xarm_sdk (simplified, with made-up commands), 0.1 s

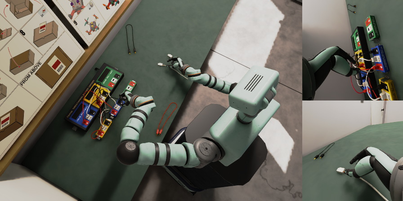R 536 -157 38, 70 46 -55, 55 -83 0, 11, tips 12 22 105, 13 56 106, 6 36 62. L 522 259 142, 32 56 -77, -87 49 0, 8, tips 13 -24 105, 13 -54 105, 5 -37 62. Base. Camera 156 547 1333, 20 -32 -93, -72 -69 8
right.set_servo_cartesian([536.0, -157.2, 38.5, 179.5, -56.9, 33.9])
right.set_gripper_position(119)
right.move_thumb(12.4, 22.4, 104.6)
right.move_index(12.7, 56.3, 105.7)
right.move_middle(5.5, 36.3, 62.4)
left.set_servo_cartesian([522.1, 259.3, 142.3, 179.8, 40.1, -119.7])
left.set_gripper_position(87)
left.move_thumb(13.3, -24.4, 104.8)
left.move_index(13.1, -53.6, 105.2)
left.move_middle(5.1, -36.8, 62.4)
base.move(0.0, 0.0, 0.0)

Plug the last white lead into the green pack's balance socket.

right.set_servo_cartesian([551.8, -147.7, 28.8, 179.4, -56.4, 34.5])
right.set_gripper_position(176)
right.move_thumb(12.5, 19.1, 104.6)
right.move_index(12.7, 59.5, 105.7)
right.move_middle(5.5, 36.2, 62.2)
left.set_servo_cartesian([522.3, 259.5, 142.1, 179.8, 40.1, -119.7])
left.set_gripper_position(85)
left.move_thumb(13.1, -24.5, 104.8)
left.move_index(13.1, -53.4, 105.2)
left.move_middle(5.1, -36.9, 62.5)
base.move(-0.1, 0.0, 0.0)
